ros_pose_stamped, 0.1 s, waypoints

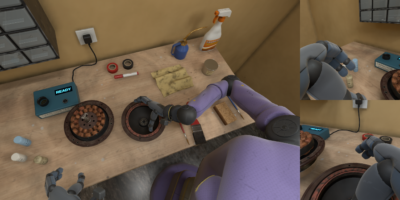R 508 -198 108, 44 49 -75, 76 -64 3, 83, tips 17 -30 91, 26 113 92, 7 113 92. L 603 110 230, 37 -52 -77, -92 -33 -22, 44, tips 17 -11 106, 26 -70 106, 7 -70 106. Camera 413 40 793, 13 -42 -90, -91 -42 7
right_pose: {position: {x: 0.5077, y: -0.1984, z: 0.1077}, orientation: {x: -0.847, y: -0.399, z: -0.324, w: 0.136}}
right_gripper: {position: 0.0826}
right_thumb: {thumb_x: 0.0173, thumb_y: -0.0303, thumb_z: 0.0909}
right_index: {index_x: 0.0263, index_y: 0.1126, index_z: 0.0920}
right_middle: {middle_x: 0.0072, middle_y: 0.1126, middle_z: 0.0920}
left_pose: {position: {x: 0.6034, y: 0.1100, z: 0.2302}, orientation: {x: 0.747, y: -0.571, z: 0.324, w: 0.103}}
left_gripper: {position: 0.0437}
left_thumb: {thumb_x: 0.0169, thumb_y: -0.0105, thumb_z: 0.1057}
left_index: {index_x: 0.0263, index_y: -0.0698, index_z: 0.1062}
left_middle: {middle_x: 0.0072, middle_y: -0.0698, middle_z: 0.1062}

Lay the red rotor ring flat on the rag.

right_pose: {position: {x: 0.5080, y: -0.1992, z: 0.1023}, orientation: {x: -0.848, y: -0.396, z: -0.324, w: 0.139}}
right_thumb: {thumb_x: 0.0173, thumb_y: -0.0193, thumb_z: 0.0999}
right_index: {index_x: 0.0263, index_y: 0.1015, index_z: 0.1012}
right_middle: {middle_x: 0.0072, middle_y: 0.1015, middle_z: 0.1012}
left_pose: {position: {x: 0.6033, y: 0.1099, z: 0.2300}, orientation: {x: 0.747, y: -0.571, z: 0.324, w: 0.103}}
left_gripper: {position: 0.0431}
left_thumb: {thumb_x: 0.0170, thumb_y: -0.0106, thumb_z: 0.1057}
left_index: {index_x: 0.0263, index_y: -0.0702, index_z: 0.1064}
left_middle: {middle_x: 0.0072, middle_y: -0.0702, middle_z: 0.1064}
